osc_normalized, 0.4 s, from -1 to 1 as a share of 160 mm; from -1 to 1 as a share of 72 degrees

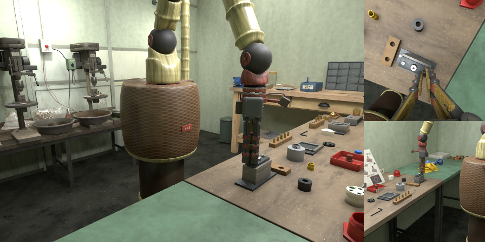R 589 -97 906, 1 0 -100, 51 -86 0, 8. Base. Camera 963 -682 1174, -74 63 -23, 65 76 -1

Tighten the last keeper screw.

[-0.005, 0.015, -0.001, 0.001, 0.000, -0.239, 0.65, 0.000, 0.000, 0.000]
